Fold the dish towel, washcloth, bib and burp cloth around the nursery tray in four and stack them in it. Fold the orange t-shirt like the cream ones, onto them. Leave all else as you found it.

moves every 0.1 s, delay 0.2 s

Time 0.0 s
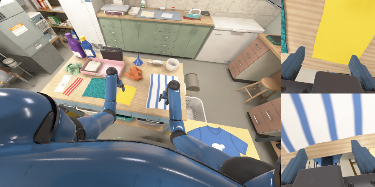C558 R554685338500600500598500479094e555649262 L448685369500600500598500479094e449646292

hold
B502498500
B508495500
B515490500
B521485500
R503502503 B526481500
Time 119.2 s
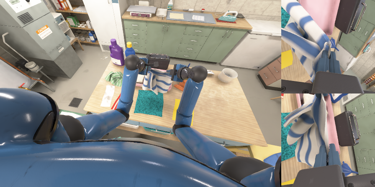C558 R546619361470566569515432572007e559644273 L515619370543570557516432572004e470643294

hold
hold
hold
hold
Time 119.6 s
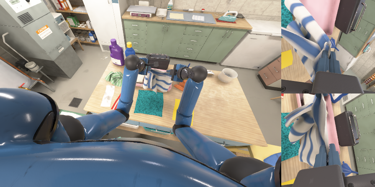C558 R546619361470566569515432572007e559644273 L515619370543570557516432572004e470643294

hold
hold
hold
hold
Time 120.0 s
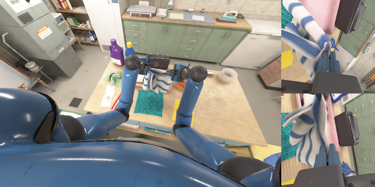C558 R546619361470566569515432572007e559644273 L515619370543570557516432572004e470643294

hold
hold
hold
hold
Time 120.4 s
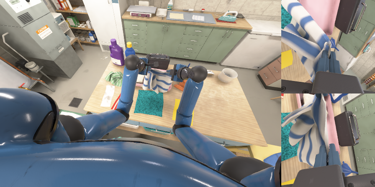C558 R546619361470566569515432572007e559644273 L515619370543570557516432572004e470643294

hold
hold
hold
hold
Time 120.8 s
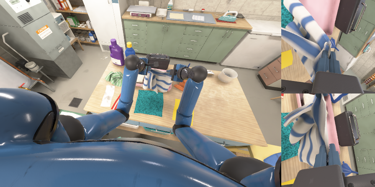C558 R546619361470566569515432572007e559644273 L515619370543570557516432572004e470643294

hold
hold
hold
hold
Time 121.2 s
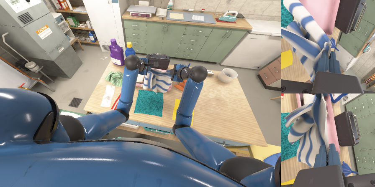C558 R546619361470566569515432572007e559644273 L515619370543570557516432572004e470643294

hold
hold
hold
hold
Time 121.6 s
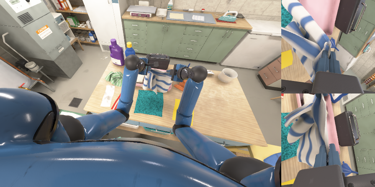C558 R546619361470566569515432572007e559644273 L515619370543570557516432572004e470643294

hold
hold
hold
hold
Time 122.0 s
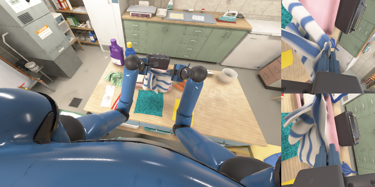C558 R546619361470566569515432572007e559644273 L515619370543570557516432572004e470643294

hold
hold
hold
hold
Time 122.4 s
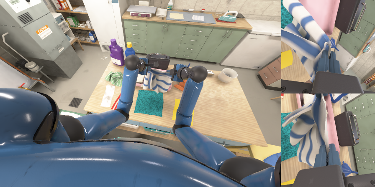C558 R546619361470566569515432572007e559644273 L515619370543570557516432572004e470643294

hold
hold
hold
hold
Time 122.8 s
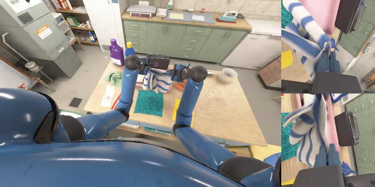C558 R546619361470566569515432572007e559644273 L515619370543570557516432572004e470643294

hold
hold
hold
hold
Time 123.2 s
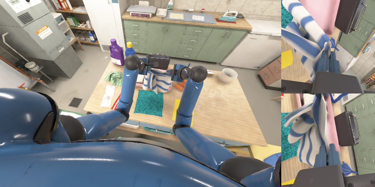C558 R546619361470566569515432572007e559644273 L515619370543570557516432572004e470643294

hold
B500497500
B500492500
B500486500
B500481500
B500475499
B501469499
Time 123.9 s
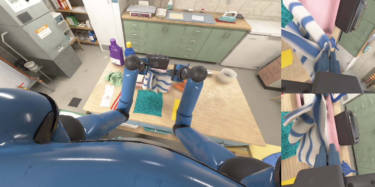C558 R546619361470566569515432572007e562644273 L516619370543570557515432572004e472642294

B501464500
B501460500
B500456499
B501451499
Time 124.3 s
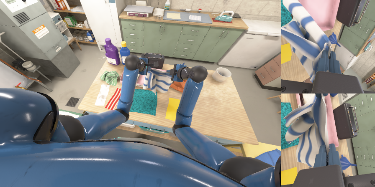C558 R546619361470566569515432572007e560644273 L515619370543570557516432572004e470642294

B501448499
B501445499
B501443499
B501440500
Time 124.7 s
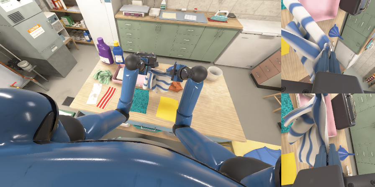C558 R546619361470566569515432572007e563644272 L515619370543570557516432572004e474643294

B501439500
B501438499
B501438499
B501438499
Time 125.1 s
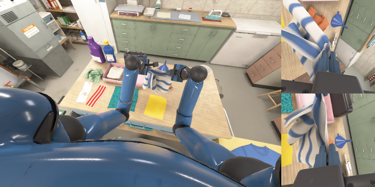C558 R546619361470566569515432572007e559644273 L515619370543570557516432572004e470643294

B501439499
B501440499
B500442499
B500445500
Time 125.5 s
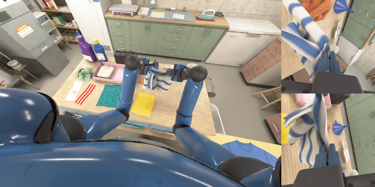C558 R546619361470566569515432572007e562644272 L515619370542570557516432572004e473643294

R499499499 B501448500
B501451499
B501455499
B501459499
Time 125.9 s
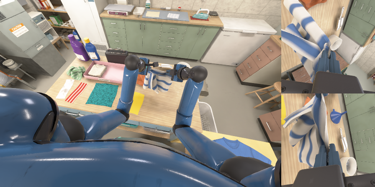C558 R546619361470566569515432572007e561644273 L515619370542570557516432572004e472643294

B501464500
B500469500
B500474500
B500479499
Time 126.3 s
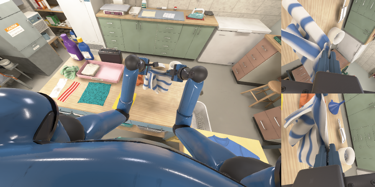C558 R546619361470566569515432572007e558644273 L515619370542570557516432572004e469643294

B500485499
B500491500
hold
hold
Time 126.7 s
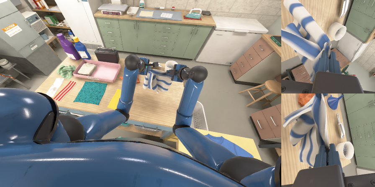C558 R546619361470566569515432572007e558644273 L515619370542570557516432572004e469643294

hold
hold
hold
hold
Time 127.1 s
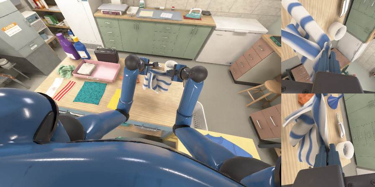C558 R546619361470566569515432572007e560644273 L515619370543570557516432572004e471642294

hold
hold
hold
hold
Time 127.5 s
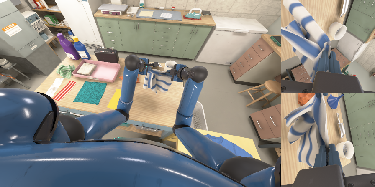C558 R546619361470566569515432572007e559644273 L515619370543570557516432572004e470643294

hold
hold
hold
hold
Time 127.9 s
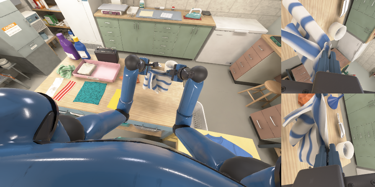C558 R546619361470566569515432572007e559644273 L515619370543570557516432572004e470643294

hold
hold
hold
hold
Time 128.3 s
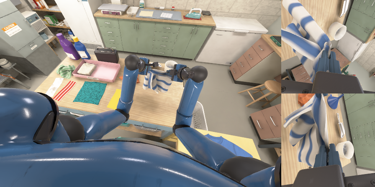C558 R546619361470566569515432572007e559644273 L515619370543570557516432572004e470643294

hold
hold
hold
hold
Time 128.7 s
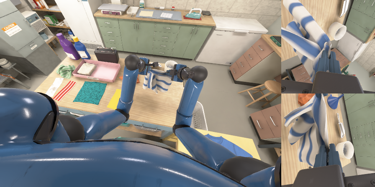C558 R546619361470566569515432572007e559644273 L515619370543570557516432572004e470643294

hold
hold
hold
hold
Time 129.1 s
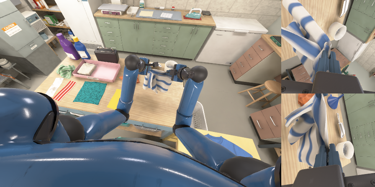C558 R546619361470566569515432572007e559644273 L515619370543570557516432572004e470643294

hold
hold
hold
hold
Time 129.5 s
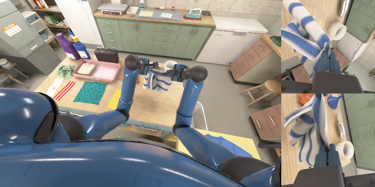C558 R546619361470566569515432572007e559644273 L515619370543570557516432572004e470643294

hold
hold
hold
hold
hold
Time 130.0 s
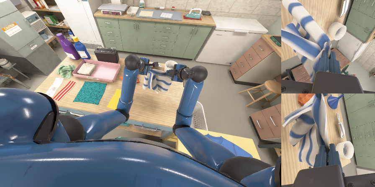C558 R546619361470566569515432572007e559644273 L515619370543570557516432572004e470643294

hold
hold
hold
hold
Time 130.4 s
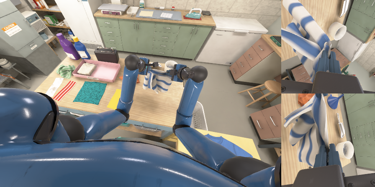C558 R546619361470566569515432572007e559644273 L515619370543570557516432572004e470643294

hold
hold
hold
hold
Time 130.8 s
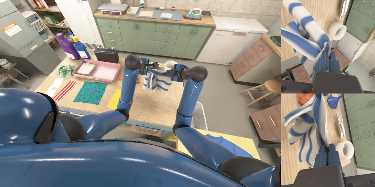C558 R546619361470566569515432572007e559644273 L515619370543570557516432572004e470643294

hold
hold
hold
hold
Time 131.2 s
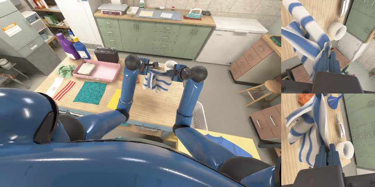C558 R546619361470566569515432572007e559644273 L515619370543570557516432572004e470643294

hold
hold
hold
hold
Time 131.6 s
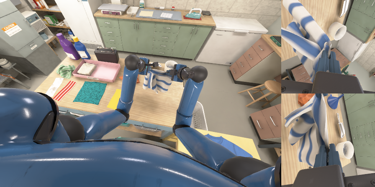C558 R546619361470566569515432572007e559644273 L515619370543570557516432572004e470643294

hold
hold
hold
hold
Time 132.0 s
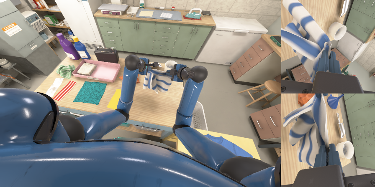C558 R546619361470566569515432572007e559644273 L515619370543570557516432572004e470643294

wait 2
R494500496 L494500496
R488500491 L488500491
R485499489 L485499489501500500500
R485500488501500500500 L485500488
R485501487 L485501487
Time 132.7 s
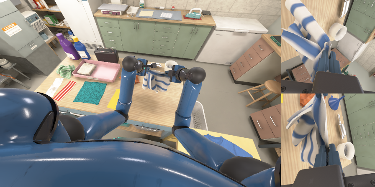C558 R542619358470566569515432572007e557645271 L511619367543570558516432571004e468644292

R485501487 L485501487501500500500
R485501487 L485501487
R485501486501500500500 L486502486
R487503485 L487502485
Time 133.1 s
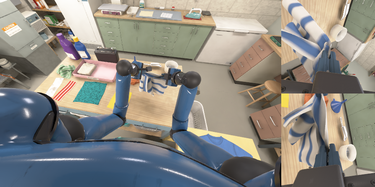C558 R535619352470565570515431571007e554647267 L504620361543569558516431571004e464647288

R488504484 L487504484
R487509482498500500500 L488509482499500500500
R488515481496500500500 L489515481497500500500
R491519484495500501500 L491519484495500501500
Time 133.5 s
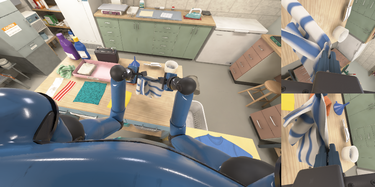C558 R529622345470565570515431571007e552650260 L499622354543569558515431571004e460650281

R494522489495500501500 L494522489495500502500
R501522497495500501500 L501522496495500501500
R509521503495500501500 L508521503495500501500
R516520509495500502500 L515519510495500501500
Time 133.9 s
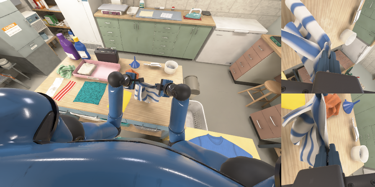C558 R527631340470570565516437576007e552652253 L496631349542574553516437576004e457652274

R520519513495500502500 L520519513495500501500
R523519514495500501500 L523519514495500501500
R524520514495500501500 L524520514495500501500
R522520512495500501500 L522520513496500501500
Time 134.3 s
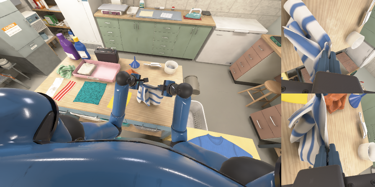C558 R536641346468575558518444581008e555652253 L506641355540580545518445581004e460652276

R519520511496500500500 L519521510496500501500
R518521510497500500500 L518521510497500501500
R518521510497500501500 L517520510497500500500
R518521510497500501500 L517521509497500500500
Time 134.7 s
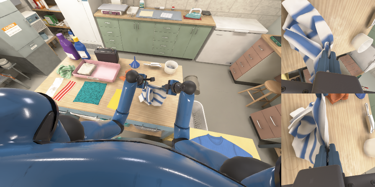C558 R544649350467578554518449584008e558652255 L514650360539583541518449584004e463650279

R517522510497500500500 L517521510498500500500
R517522509 L517521510498500500500
R517521509498501500500 L516521509498500501500
R516521509497501501500 L516521508498500501500
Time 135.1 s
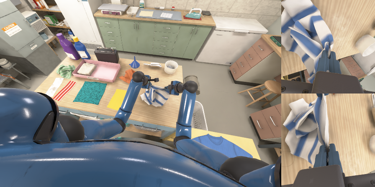C558 R552659355466579550518453586008e560651256 L521660364538584538519453586004e465649281

R516520509498500501500 L516521508497500500500
R516521508498500500500 L515521509497500500500
R515521508497500500500 L515520509498500500500
R515520508 L514519508498500501500
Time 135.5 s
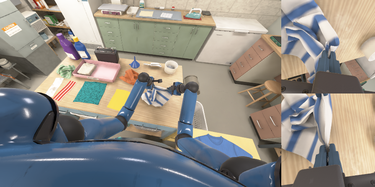C558 R559669359465581547519457588008e562650259 L529669368538586534519457588003e469647284

R514519507498500500500 L513520507498500501500
R513519506498500500500 L513519506498500500500
R513518506498500500500 L513518506498500500500
R512517506498500500500 L512517506498500500500
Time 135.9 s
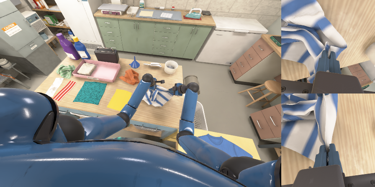C558 R566679363464583544519460590008e565649262 L536680372537588531519460590003e472645287

R512517506498501500500 L511517506498500500500
R511517505498501500500 L511516505
R510516505498500500500 L510515504499500501500
R509514504 L509514504498500501500
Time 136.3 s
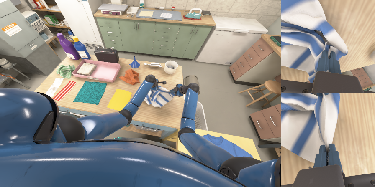C558 R571687365464584541520464591008e567647265 L541688375536589528520463591003e475643291

R509512504499500500500 L508513504498500500500
R508512503 L507512504
R506511503499500500500 L506510503499500500500
R503506502 L504506501
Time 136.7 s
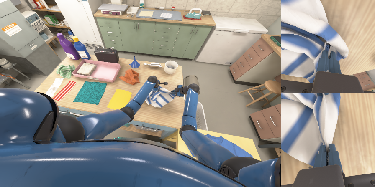C558 R575692367464584540519465592008e569645268 L544693377536589527520465591003e478640294

hold
hold
R500499499
hold
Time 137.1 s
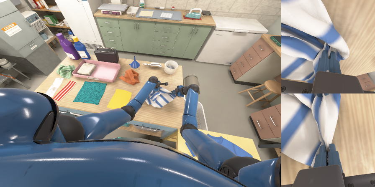C558 R575694368464585539519465592008e570645269 L545694377536590526520465592003e479639295

hold
R500500501 L500500501
L500500502
hold
hold
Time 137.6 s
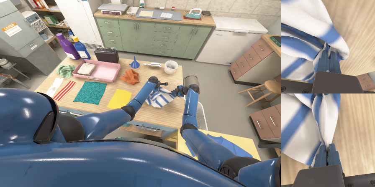C558 R576694368464585539519465592008e570645270 L545694377536590526520465592003e479639296

hold
hold
L500500499500500500516
hold
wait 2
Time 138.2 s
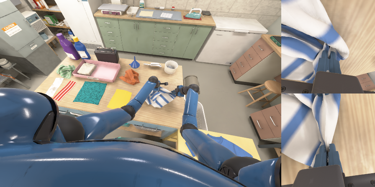C558 R576694368464585539519465592008e570645270 L545695377536590526520465592010e479639296

L499499500500500500514
hold
L500498500
hold
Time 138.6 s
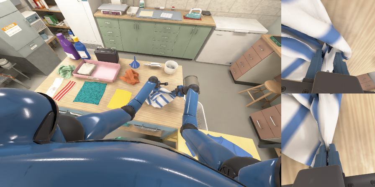C558 R576694368464585539519465592008e570645270 L545694377536590526520465592034e479639296

L500498500
L500494500
L500490500500500500503
L500486499
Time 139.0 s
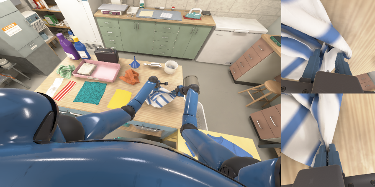C558 R576694368464585539519465592008e570645270 L545693377536590526520465592034e479639296

L500484499500500500505
L500484500
L500484500
L499486500499502501500
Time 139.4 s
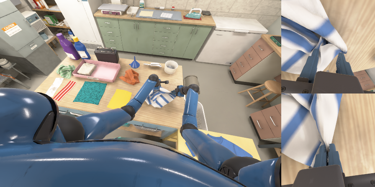C558 R576694368464585539519465592008e570645270 L545687377536590526520465592039e479639296

L499488499499505503500
L497490498500508505500
L495493497500512506500
L493495496499514508500
